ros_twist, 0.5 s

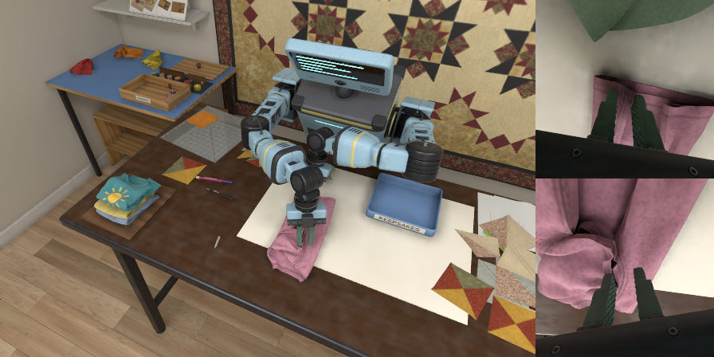R 621 73 43, 24 14 -96, -50 87 0, 22. L 408 -8 29, 21 -6 -98, -6 100 -8, 18. Base. Camera 1247 284 900, -65 -35 -68, -46 89 -1

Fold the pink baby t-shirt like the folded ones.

right_twist: {linear: {x: -0.008, y: 0.049, z: 0.006}, angular: {x: 0.14, y: -0.04, z: -0.08}}
right_gripper: {position: 0.022}
left_twist: {linear: {x: -0.004, y: 0.046, z: 0.005}, angular: {x: -0.03, y: -0.02, z: 0.02}}
left_gripper: {position: 0.018}
cmd_vel: {linear: {x: 0.000, y: 0.000}, angular: {z: 0.000}}
